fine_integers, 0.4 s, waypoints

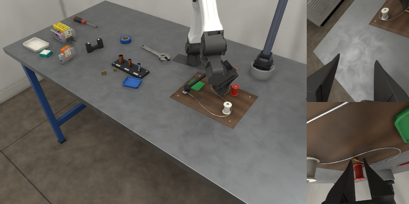R 236 -101 27, -41 37 -83, -67 -74 0, 24. L 256 208 153, 58 -54 -60, -81 -33 -49, 75. Camera 1029 119 731, -60 -41 -68, -53 85 -6
23621,-10126,2695,-26317,10163,8026,2400,25631,20798,15282,21148,-17975,13827,7500

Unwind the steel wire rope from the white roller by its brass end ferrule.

22965,-9002,2028,-26321,10145,7978,2400,25632,20800,15281,21150,-17973,13827,7500
